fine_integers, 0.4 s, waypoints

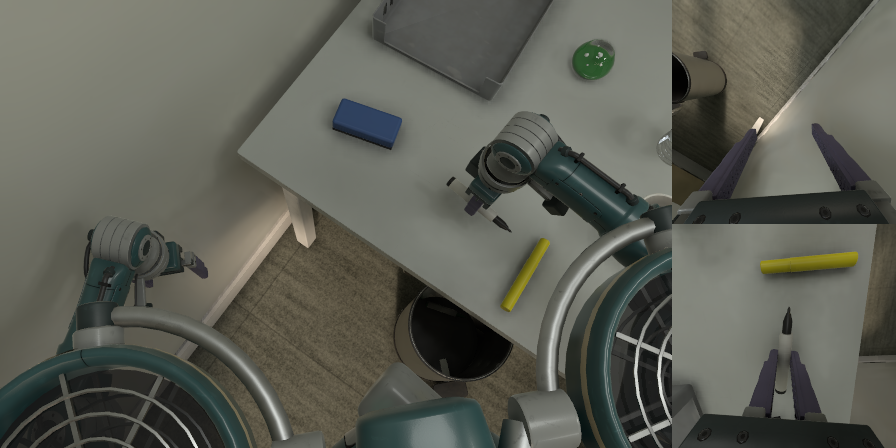R 418 -204 805, 2 -2 -100, -60 80 -3, 17. L 397 295 733, 0 0 -100, 0 100 0, 80. Camera 189 60 1605, 28 -5 -96, -17 -99 0
41790,-20370,80506,-9837,29724,-359,1689,39715,29480,73320,-2,-31410,11,8000

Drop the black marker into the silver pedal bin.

30870,-10248,79547,-10637,29612,-1192,768,39698,29505,73325,-1,-31416,-1,8000
